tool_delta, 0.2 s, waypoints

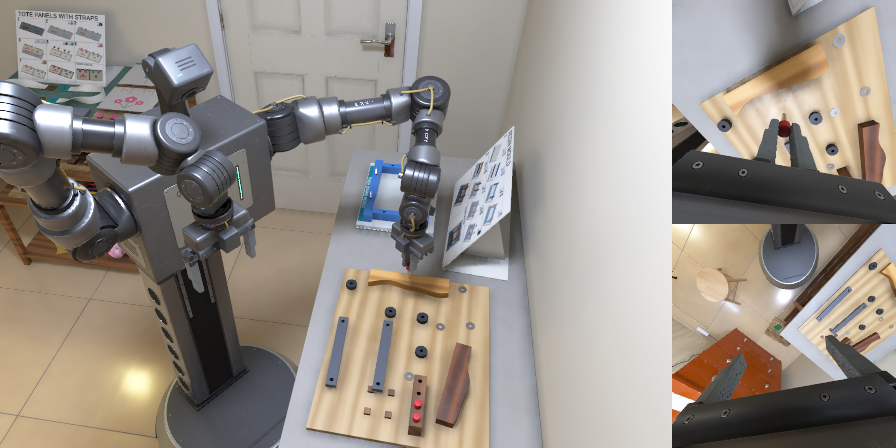R -216 787 746, 0 100 0, 70 0 71, 110. L 183 1128 1075, 0 100 0, 63 0 -78, 16. Base. Camera 1282, -1 67 74, 100 1 0

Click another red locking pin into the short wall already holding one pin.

R500500500500500500500 L544447500501500500492 B500500500
